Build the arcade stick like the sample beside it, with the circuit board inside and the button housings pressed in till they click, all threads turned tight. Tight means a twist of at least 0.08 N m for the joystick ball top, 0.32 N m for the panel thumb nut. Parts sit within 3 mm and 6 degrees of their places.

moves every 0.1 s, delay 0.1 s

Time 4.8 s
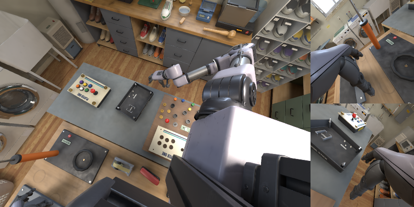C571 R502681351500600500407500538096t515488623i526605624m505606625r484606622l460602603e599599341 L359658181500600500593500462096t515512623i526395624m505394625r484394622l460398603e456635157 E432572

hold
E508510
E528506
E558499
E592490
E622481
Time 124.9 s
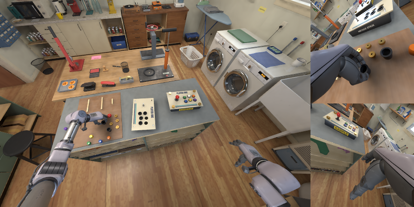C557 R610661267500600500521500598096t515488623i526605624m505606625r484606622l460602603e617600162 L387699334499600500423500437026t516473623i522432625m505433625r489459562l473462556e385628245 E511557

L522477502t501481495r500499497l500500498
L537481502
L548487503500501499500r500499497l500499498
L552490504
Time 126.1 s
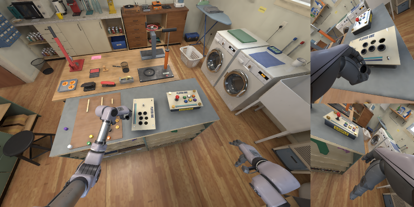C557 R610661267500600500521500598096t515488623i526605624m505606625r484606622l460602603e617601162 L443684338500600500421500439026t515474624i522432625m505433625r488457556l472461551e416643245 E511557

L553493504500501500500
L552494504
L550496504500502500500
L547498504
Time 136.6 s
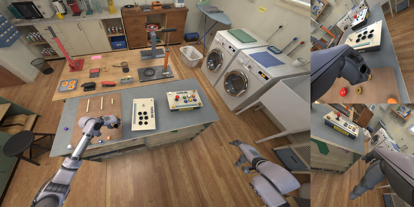C557 R610661267500600500521500598096t515488623i526605624m505606625r484606622l460602603e617601162 L423686321500600500422500437027t515475624i522432625m505432625r488459557l473461553e389638227 E511557

L552491508
L553491508500501500500
L552491508500502500500
L553490508
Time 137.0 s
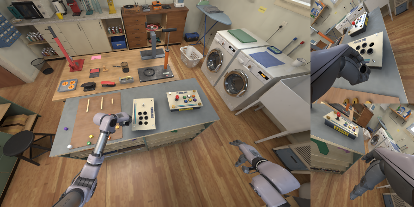C557 R610661267500600500521500598096t515488623i526605624m505606625r484606622l460602603e617601162 L445682324500600500421500439027t515475624i522432625m505432625r488458556l472461551e413647232 E511557

L551490507500501500500r500499499l500499499
L552492507500502500500
L549497508
L544503507500501500500
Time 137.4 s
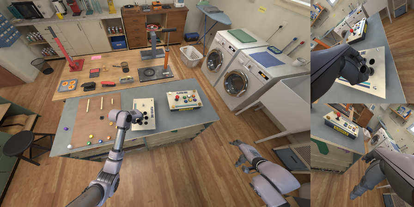C557 R610661267500600500521500598096t515488623i526605624m505606625r484606622l460602603e617601162 L469678328500600500419500441027t515475624i522432625m505432625r488457556l472460550e444647237 E511557

L530512504
L515517502
L503513500
hold
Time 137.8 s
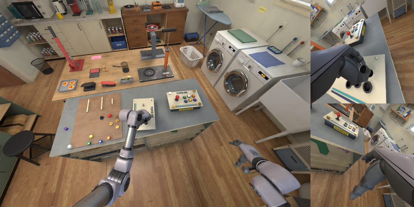C557 R610661267500600500521500598096t515488623i526605624m505606625r484606622l460602603e617601162 L477683329500600500419500441027t515475624i522432625m505432625r488457555l472460550e452646238 E511557

hold
hold
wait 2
L500502500
L500505501
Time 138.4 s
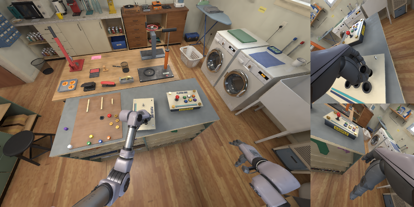C557 R610661267500600500521500598096t515488623i526605624m505606625r484606622l460602603e617600162 L477684329500600500419500441027t515475624i522432625m505432625r488457555l472460550e451646237 E511557

L501506500
L501505500
L500506500
L500506500
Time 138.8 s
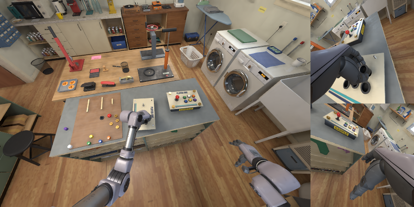C557 R610661267500600500521500598096t515488623i526605624m505606625r484606622l460602603e617600162 L478687329500600500419500441027t515475624i522432625m505432625r488457555l472460550e451646237 E511557

L500504500
L500503500
L500503500
L500503500
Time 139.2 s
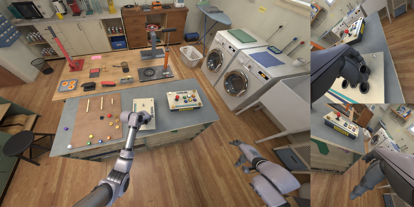C557 R610661267500600500521500598096t515488623i526605624m505606625r484606622l460602603e617600162 L477688329500600500419500441027t515475624i522432625m505432625r488457555l472460550e451646237 E511557

L500503500
L500504500
L500505500t502486497
L500505500
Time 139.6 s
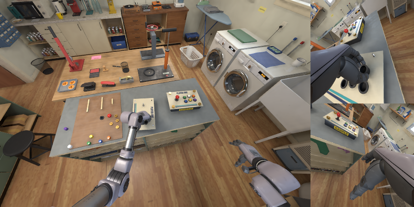C557 R610661267500600500521500598096t515488623i526605624m505606625r484606622l460602603e617600162 L477690329500600500419500441027t515475624i522432625m505432625r488457555l472460550e451646237 E511557

L500505500
L500504500
hold
hold
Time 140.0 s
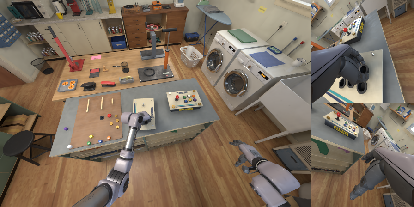C557 R610661267500600500521500598096t515488623i526605624m505606625r484606622l460602603e617600162 L477691329500600500419500441027t516475624i522432625m505433625r488457555l472460550e451646237 E511557

hold
Lt501493499i500503500m500504499
L500500500500499500500t499500500i500501500m500501500
L500500500500500500500t500501500i500499500m500499500
hold
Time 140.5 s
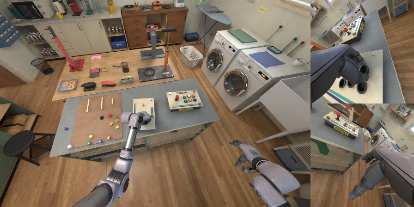C557 R610661267500600500521500598096t515488623i526605624m505606625r484606622l460602603e617600162 L477691329500600500419500441030t515477624i522432625m505432626r488457555l472460550e451646237 E511557

Lt501500500i500499500m500499500
L500500500500499500500t500501500i500499500m500499500
Lt500503500i500497500m500496500
Lm500497500
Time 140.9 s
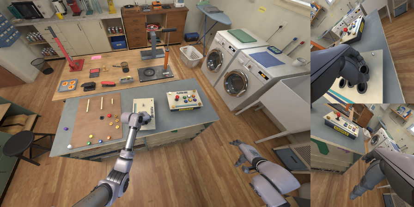C557 R610661267500600500521500598096t515488623i526605624m505606625r484606622l460602603e617601162 L477691329500600500420500440033t516478624i523430625m505430626r488457555l472460550e451646237 E511557

hold
Lm500498500r500501503l500501503
L500499500500501500500t499498500i500501501m500502500r500503511l501503509
L500493500500504500500t499494500i500504501m500506500
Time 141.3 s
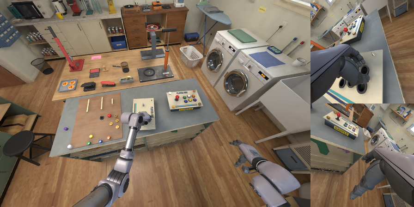C557 R610661267500600500521500598096t515488623i526605624m505606625r484606622l460602603e617600162 L477691329500600500420500441037t516480624i523428625m505427626r488458557l472460552e451646237 E511557

L500488500500509500500t500490500i499508500m500510500
L500488500500513500500t500490500m500506500r500500502
L500492500500516500500t500496500i499507500m500506500
L500496500500518500500t500497500
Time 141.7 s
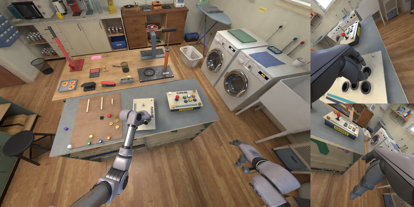C557 R610661267500600500521500598096t515488623i526605624m505606625r484606622l460602603e617600162 L477687329500600500410500456018t515469624i522436625m505436626r489460566l473463559e449645241 E511557

L500498501499517500500t500497499i500503499m500504499r500500499
L500502501499515500500t500499500i500501500m500501500r500500499
L500506500500513500500t500499500r501500500
L500505499500508500500
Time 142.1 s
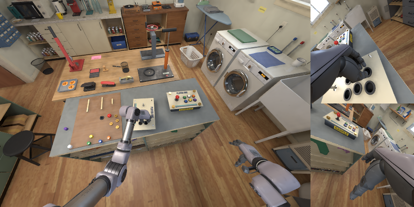C557 R610661267500600500521500598096t515488623i526605624m505606625r484606622l460602603e617600162 L477687329500600500403500475014t515468624i522439625m505439625r489460565l473463559e447644246 E511557

L500502500
hold
hold
L500502500
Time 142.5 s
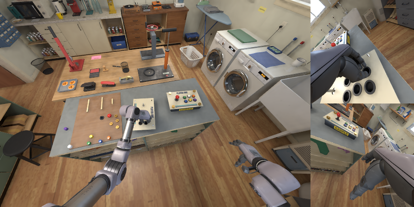C557 R610661267500600500521500598096t515488623i526605624m505606625r484606622l460602603e617600162 L477688329500600500402500480014t515467624i522439626m505439626r489460566l473463559e447643248 E511557

L500505500
L499508499
L499509498
L498509496
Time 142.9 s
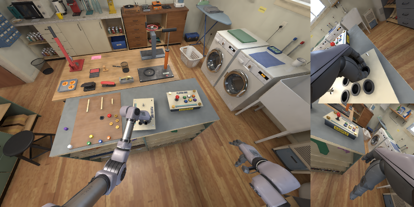C557 R610661267500600500521500598096t515488623i526605624m505606625r484606622l460602603e617601162 L477690329500600500402500479014t515468624i522439626m505439625r489460566l473463559e446643247 E511557

L498513494
L497515493
L497517492i500500499
Li500501499
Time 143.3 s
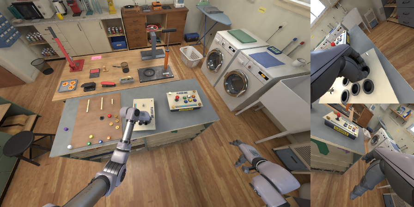C557 R611667271500600500521500598096t515488623i526605624m505606625r484606622l460602603e618607166 L479696333500600501402500479014t515467624i522438626m505439625r489460566l473463559e447650250 E511557

L497517492498500500500
hold
Lt500495499i500504499m500503499r500500499l500500499
L498516493t501489497i499507498m500506498r500500497l500500498
L499511495t501485495i499509497m500508497l500500497
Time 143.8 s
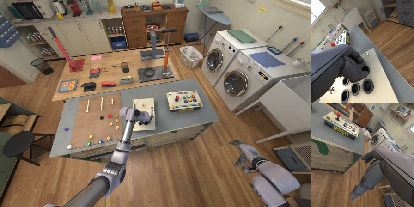C557 R611667271500600500521500598096t515488623i526605624m505606625r484606622l460602603e618607166 L478697332500600502402500479013t515466623i522437626m505439625r489460566l473463559e447650250 E511557

L501505499r500500497
L502500500t502487496m500502499r500500497l500500498
L502496503t502489496i499509497m500499500l500500498
L500493514t499510503i500501500m500493503r500500504l500500503
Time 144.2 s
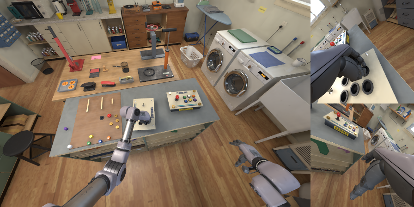C557 R610661267500600500521500598096t515488623i526605624m505606625r484606622l460602603e617600162 L478690328500600500402500479000t516455620i522440625m505446622r489460561l473463556e446644247 E511557

L499493526t499513505i500497502l500500504
L501497524t499511504
hold
L500501501
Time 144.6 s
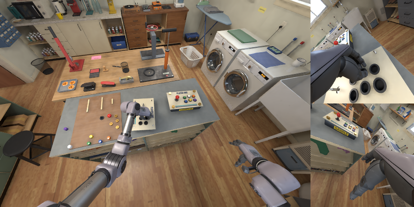C557 R610661267500600500521500598096t515488623i526605624m505606625r484606622l460602603e617600162 L478689337500600500402500479012t515467624i522439626m505439625r489460566l473463559e446640255 E511557

hold
hold
L500502507
L500504512
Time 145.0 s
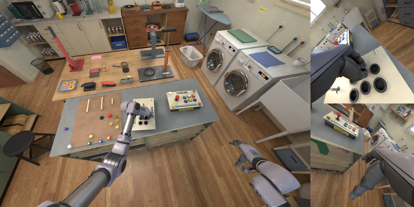C557 R610661267500600500521500598096t515488623i526605624m505606625r484606622l460602603e617600162 L478689337500600500402500479013t515467624i522439626m505439625r489460566l473463559e446639256 E511557

L500506509
L499508501
L499510496
L498514494i500499500
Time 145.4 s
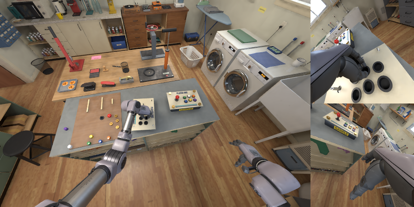C557 R610661267500600500521500598096t515488623i526605624m505606625r484606622l460602603e617601162 L478690340500600500402500479014t515468624i522440626m505439625r489460566l473463559e446638258 E511557

L497516493
L497518491
Li500499500
hold
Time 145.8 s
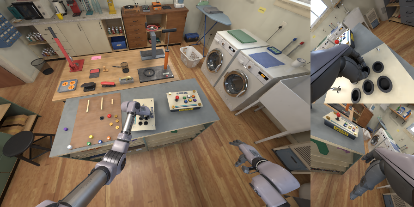C557 R611667271500600500521500598096t515488623i526605624m505606625r484606622l460602603e618607166 L479697344502600502402502479015t515469625i522440625m505439625r489460566l473463559e447644261 E511557

Lt500498500
Lm500499501
L497516492t501495499m500501500
L498511495t501490497i500502500m500503499r500500498l500499498
L499505498t501487496i500504499m500505498r500500497l500500497
L500501499i500504499
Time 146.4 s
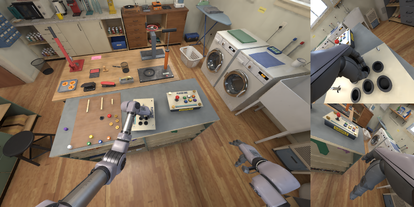C557 R610661267500600500521500598096t515488623i526605624m505606625r484606622l460602603e617601162 L478691340501600501402501479013t515468624i522438625m505441624r489460565l473462558e446638257 E511557

L498497500t501489497i500504499m500501500r500500497l500500498
L489494500t501491498i500502500r500500497l500500498
L478493500t500507502i500497501m500496502r500500503l500500503
L473499498m500496502
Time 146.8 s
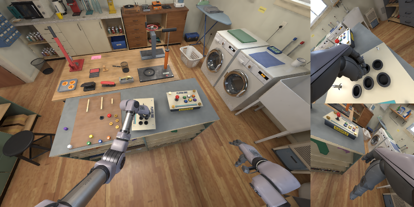C557 R610661267500600500521500598096t515488623i526605624m505606625r484606622l460602603e617600162 L475689340500600500402500479001t516458622i521441624m505443624r489460561l473462556e445638258 E511557

L477504498i500498501
L487507498
L495509498
L499510496t500501500
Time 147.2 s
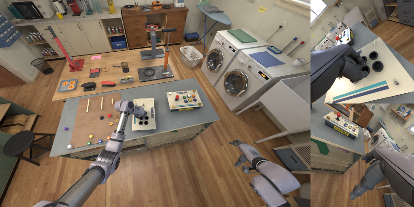C557 R610661267500600500521500598096t515488623i526605624m505606625r484606622l460602603e617600162 L467690339500600500402500479012t515467624i522439625m505439625r489460566l473462559e438639258 E511557

L498513494
L497516493
L497517492m500498501
L497517492i500498501
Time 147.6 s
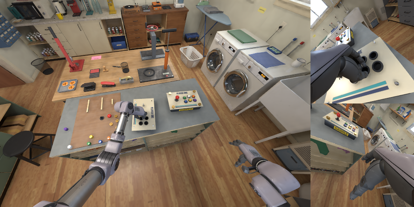C557 R611667271500600500521500598096t515488623i526605624m505606625r484606622l460602603e618607166 L469697343502600501402502479013t515468624i522440624m505440625r489460566l473462559e439645260 E511557

hold
L497517492
Lm500497502
L497516492i500497502
L497511495m500496502
L498505498
L499501500i500496502
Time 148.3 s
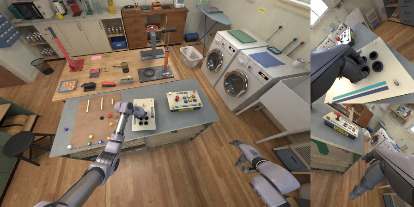C557 R611667271500600500521500598096t515488623i526605624m505606625r484606622l460602603e618606166 L468696343502600501402502479013t515468624i522440625m505440625r489460566l473462559e439645260 E511557

L500498499i500497501m500497501
L501495488
L501494477i500500499m500501499
L499499473i500502499m500502499
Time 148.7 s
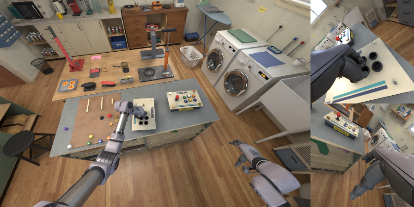C557 R610661267500600500521500598096t515488623i526605624m505606625r484606622l460602603e617600162 L467689338500600500402500479016t515468624i522436627m505436626r489460566l473462559e438640256 E511557

L499504478i500502499m500502499
L499508486
L500509493m500501500
L499510497
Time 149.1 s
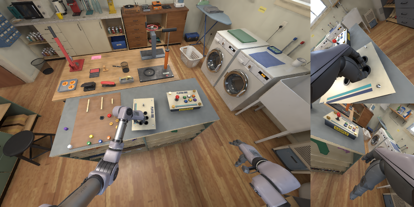C557 R610661267500600500521500598096t515488623i526605624m505606625r484606622l460602603e617600162 L466690328500600500402500479014t515468624i522438625m505438625r489460566l473462559e437645247 E511557

L498513495
L497515493
L497517492
Lt500497499i500500501m500499500
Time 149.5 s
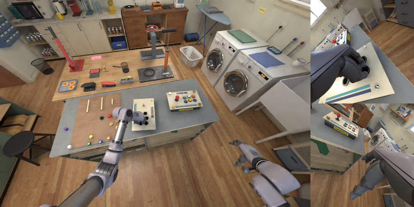C557 R611667271500600500521500598096t515488623i526605624m505606625r484606622l460602603e618606166 L468697332501600501402502479013t515468624i522440624m505440625r489460566l473462559e438651249 E511557

L496517492t501492498i500502500m500502499r500500498l500500498
Lt501487496i500504499m500504498r500500497
Lt501486496i500505499m500505498l500500497
L497516493r500500497
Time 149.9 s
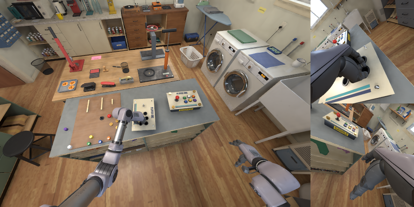C557 R611667271500600500521500598096t515488623i526605624m505606625r484606622l460602603e618607166 L468697332502600501402502479012t515468624i522440624m505442624r489460564l473462558e437651249 E511557

L498511495t502486496r500500497l500500498
L499505498l500500498
L499501500t501488496i500505499m500499500r500500497l500500498
L500497503t501492497i500504499m500498501l500500498
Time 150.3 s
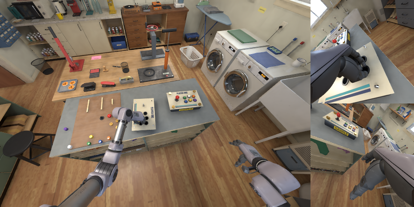C557 R610661267500600500521500598096t515488623i526605624m505606625r484606622l460602603e617601162 L466691328501600500402502479010t515466624i522439625m505445622r489460561l473462555e436645246 E511557

L500493515t501496499i500501500m500497502r500499497l500499498
L498492529t500507503i500496502m500495503r500500507l500500505
L494495539r500500507l500500506
L495498535t500506502m500497501r500500507
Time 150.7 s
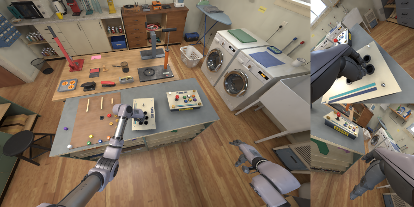C557 R610661267500600500521500598096t515488623i526605624m505606625r484606622l460602603e617600162 L466688334500600500402500479005t515462623i521442624m505442624r489460559l473462554e437642252 E511557

L498499518t500502500i500499500
L499501504r500500501
hold
hold
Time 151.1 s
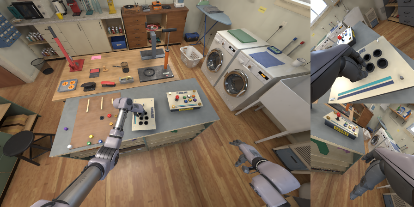C557 R610661267500600500521500598096t515488623i526605624m505606625r484606622l460602603e617600162 L465688343500600500402500479013t515467624i522439625m505439625r489460566l473462559e437637261 E511557

L499500509
L498500517
L498502520
L498506514
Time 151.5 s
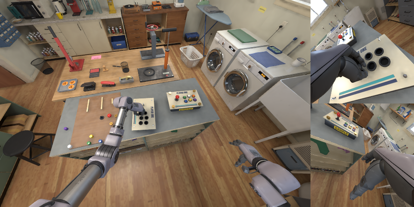C557 R610661267500600500521500598096t515488623i526605624m505606625r484606622l460602603e617600162 L464688348500600500402500479013t515467624i522439625m505439625r489460566l473462559e437632267 E511557

L499508506
L499508500
L499509497
L498513495
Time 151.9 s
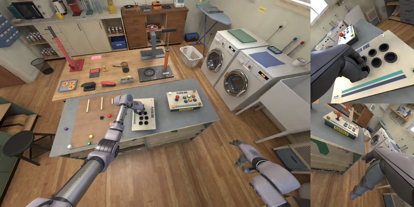C557 R610661267500600500521500598096t515488623i526605624m505606625r484606622l460602603e617600162 L464690350500600500402500479013t515467624i522439625m505440625r489460566l473462559e438631269 E511557

L498515493
L497517492i500498501m500498501
hold
hold
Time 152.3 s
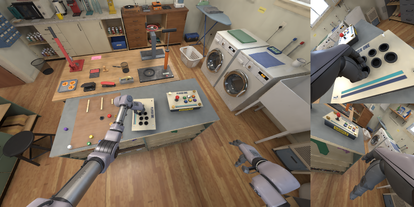C557 R611667271500600500521500598096t515488623i526605624m505606625r484606622l460602603e618607166 L466697354502600501402502480013t515469625i522440624m505440625r489460566l473462559e439637272 E511557

L498511495i500497502
L498505498t500498500m500497502
L499501499i500497502
L501497500i500497501m500497501
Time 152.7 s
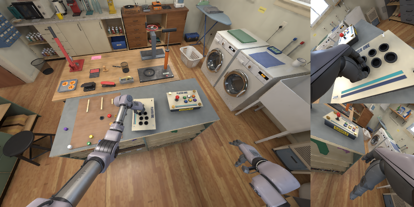C557 R610661267500600500521500598096t515488623i526605624m505606625r484606622l460602603e617601162 L464690350501600500402501479013t515468624i522440625m505439625r489460566l473462559e437631269 E511557

L512495501t500501500
L524494502t500501500m500500499
L527498502i500501499m500502499
L523504501
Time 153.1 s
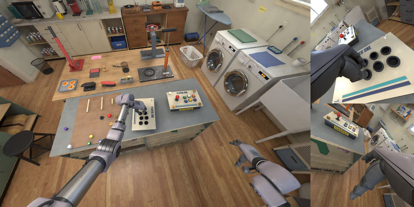C557 R610661267500600500521500598096t515488623i526605624m505606625r484606622l460602603e617600162 L468689351500600500402500479015t515467624i522437626m505437626r489460566l473462559e441630270 E511557

L513508500
L504509498
L499509496
L497513494
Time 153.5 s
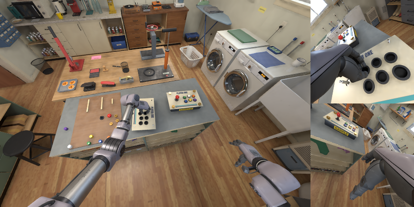C557 R610661267500600500521500598096t515488623i526605624m505606625r484606622l460602603e617600162 L475690351500600500402500479013t515468624i522440625m505440625r489460566l473462559e445629270 E511557

L497515493
L497517492m500498501
L497518492
Lt500499500i500498502m500497502
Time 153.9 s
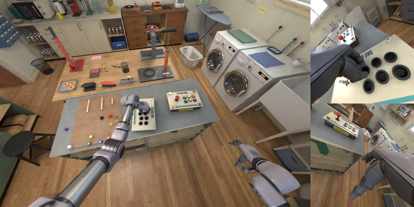C557 R611667271500600500521500598096t515488623i526605624m505606625r484606622l460602603e618607166 L477697355501600501402501479013t515468624i522440624m505440624r489460566l473462559e446636273 E511557

L496517492
Lt500498500i500497502
L496516493t500500499i501494502m500494502
L496511495t500502500i501490502m500491502
L497505497i501489502m500490502
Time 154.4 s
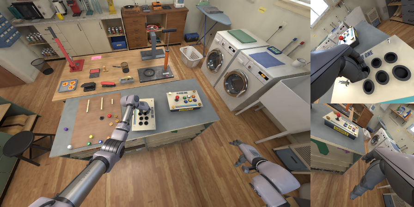C557 R611667271500600500521500598096t515488623i526605624m505606625r484606622l460602603e618606166 L477696355502600501402502479014t515469624i522441625m505440625r489460566l473462559e446636273 E511557

L499498499t500503500i501489502m500491502
L501493500m500493501
L501492501t500501500i500497500
Li500504499m500503499
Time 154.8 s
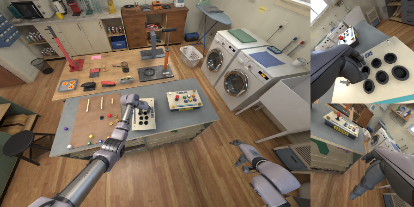C557 R610661267500600500521500598096t515488623i526605624m505606625r484606622l460602603e617600162 L475688351500600500402500479027t515472624i523429627m505430626r489460566l473462559e445629270 E511557

Lm500505499
L500500500i500504499
L500499500t500502500i500500499m500500499
L500493500t500504500i500497500m500497500
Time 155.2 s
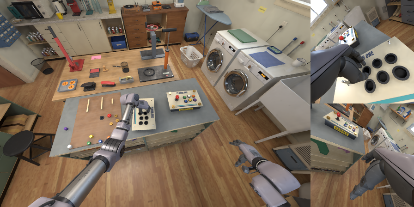C557 R610661267500600500521500598096t515488623i526605624m505606625r484606622l460602603e617600162 L475688351500600500402500479023t515472625i522434625m505434625r489460566l473462559e445629270 E511557

L500487500
L500484500
L500485500i500499500
L500491500
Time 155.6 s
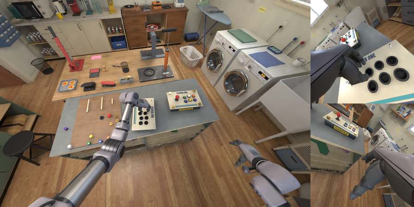C557 R610661267500600500521500598096t515488623i526605624m505606625r484606622l460602603e617600162 L475683351500600500402500479030t515476625i522431626m505431625r489460566l473462559e445630269 E511557

hold
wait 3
B501500500
B508504500
B520509501
